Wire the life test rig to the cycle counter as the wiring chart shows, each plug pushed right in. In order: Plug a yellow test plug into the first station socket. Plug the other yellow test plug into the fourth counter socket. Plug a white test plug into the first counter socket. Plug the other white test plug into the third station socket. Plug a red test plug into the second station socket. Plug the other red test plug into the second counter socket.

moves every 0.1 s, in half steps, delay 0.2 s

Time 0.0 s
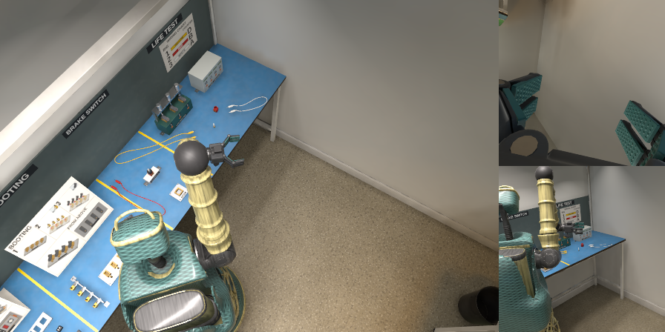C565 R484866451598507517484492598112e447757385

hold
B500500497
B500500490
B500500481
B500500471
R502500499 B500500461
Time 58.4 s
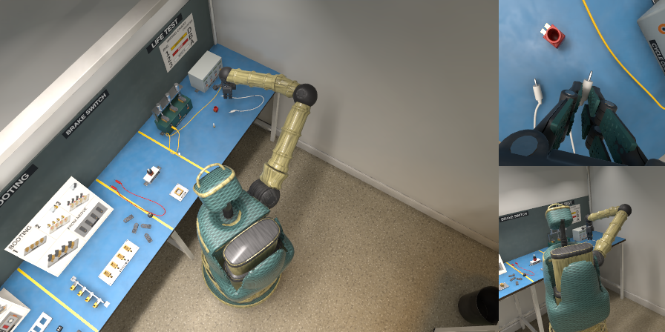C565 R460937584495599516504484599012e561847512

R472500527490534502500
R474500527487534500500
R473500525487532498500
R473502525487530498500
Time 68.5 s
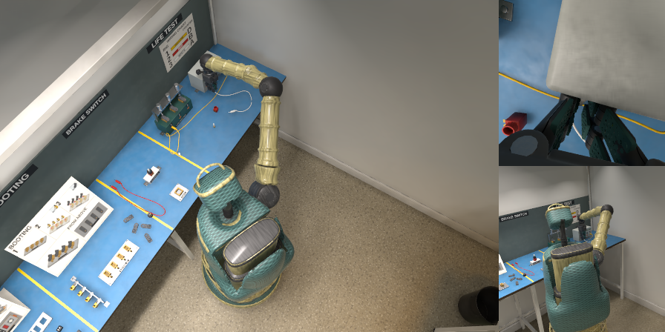C565 R436942602500600500554500584012e521850525

R486502507
hold
hold
R494502502
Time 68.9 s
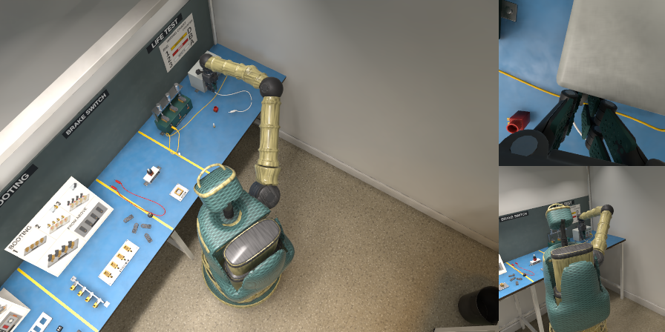C565 R435942601501600499554500584012e520850525

R499500498
R503498501
R507494506
R498494511
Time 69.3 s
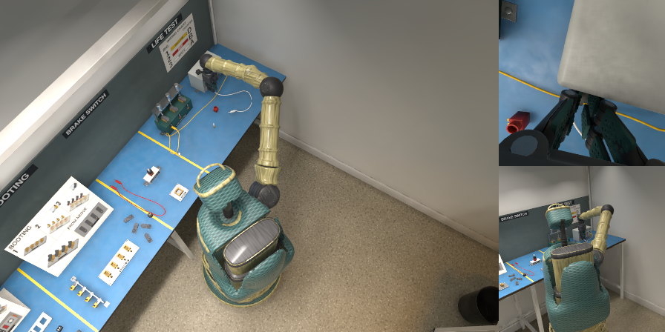C565 R435942601500600500554500584012e521850525

R487496511
R486498509
R486498509
hold
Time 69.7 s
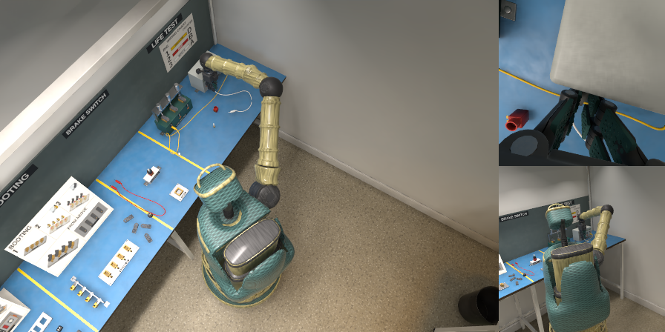C565 R436941602501600499554501584012e520850525

hold
R495500504
R502502499
R509504495
R511504490
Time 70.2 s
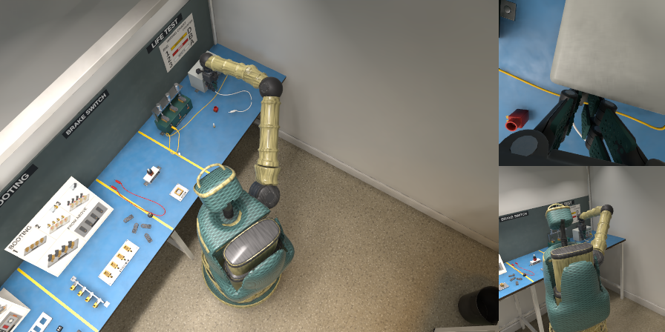C565 R436941602501600499554500584012e520850525

R507500491
R503498497
R504500499
R502500499
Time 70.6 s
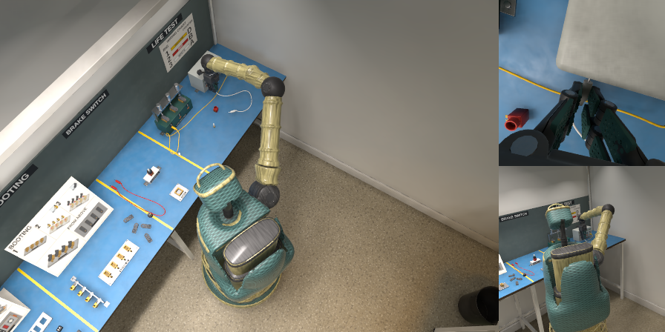C565 R437942601500600500554500584012e523849524

hold
R497498499
hold
R496500501
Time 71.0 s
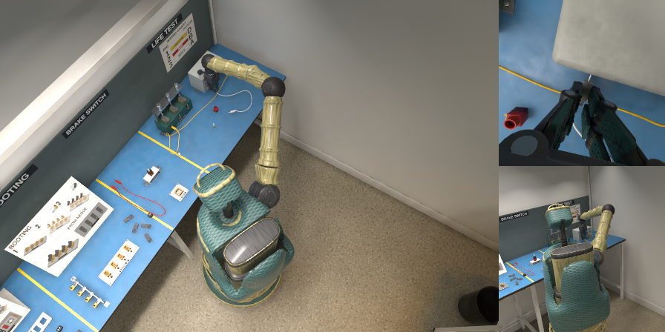C565 R438942601500600500554500584012e523849524

R489502504
R483504506
R484502508e488510509
R488498507
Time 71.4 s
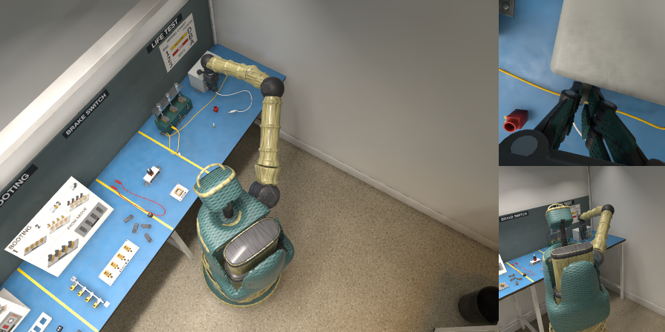C565 R436942601500600500554500584012e522849525

R491494503
R492490503
R494488502
R494486502
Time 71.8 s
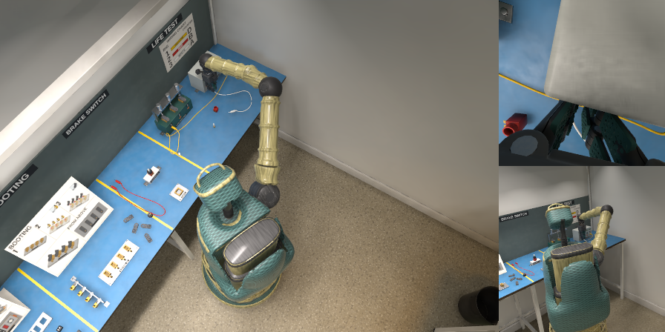C565 R435943602501600499554500584012e520851526

hold
hold
hold
R489490504
